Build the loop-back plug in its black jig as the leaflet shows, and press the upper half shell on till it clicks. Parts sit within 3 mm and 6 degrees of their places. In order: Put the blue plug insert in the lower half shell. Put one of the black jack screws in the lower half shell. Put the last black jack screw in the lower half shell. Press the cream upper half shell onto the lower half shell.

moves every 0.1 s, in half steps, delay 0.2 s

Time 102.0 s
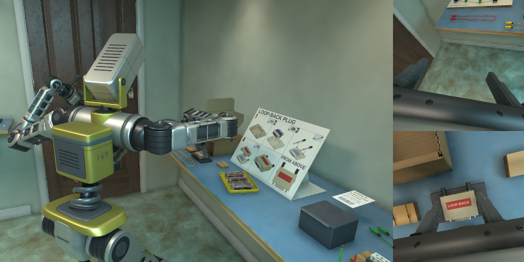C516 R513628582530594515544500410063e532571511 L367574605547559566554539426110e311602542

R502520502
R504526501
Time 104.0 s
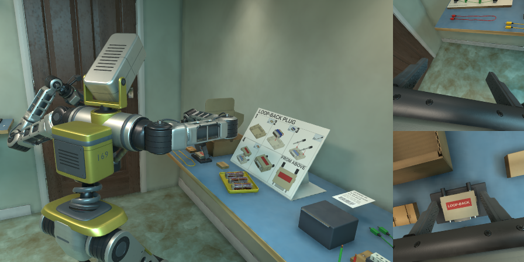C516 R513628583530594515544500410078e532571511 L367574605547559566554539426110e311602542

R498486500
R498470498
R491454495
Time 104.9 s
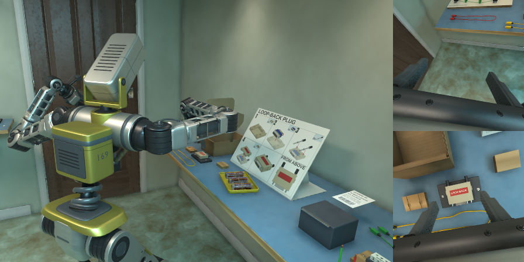C516 R507612580530594515544500410078e531563512 L367574605547559566554539426110e311602542

hold
hold
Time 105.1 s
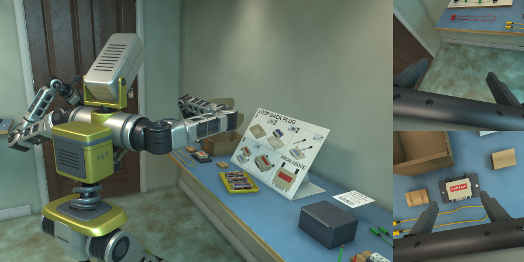C516 R506610579530594515544500410078e531562512 L367574605547559566554539426110e311602542

hold
hold
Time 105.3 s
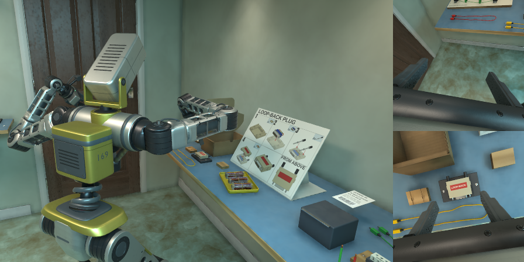C516 R506610579530594515544500410078e531562512 L367574605547559566554539426110e311602542

hold
hold
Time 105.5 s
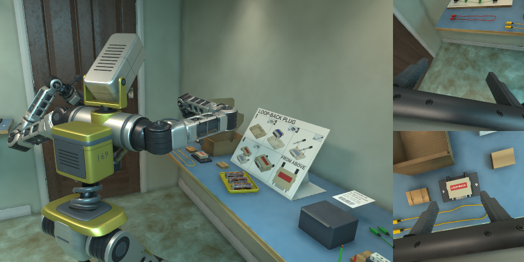C516 R506610579530594515544500410078e531562512 L367574605547559566554539426110e311602542

hold
hold
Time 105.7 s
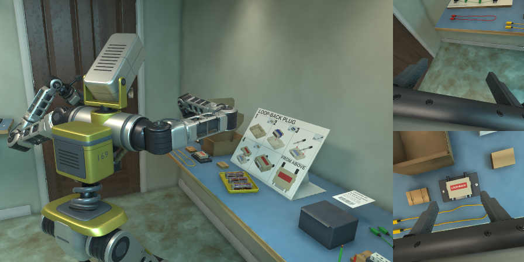C516 R506610579530594515544500410078e531562512 L367574605547559566554539426110e311602542

hold
hold
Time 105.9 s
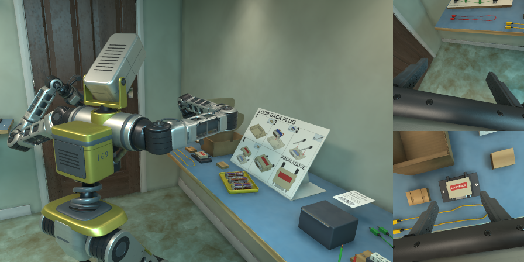C516 R506610579530594515544500410078e531562512 L367574605547559566554539426110e311602542

done
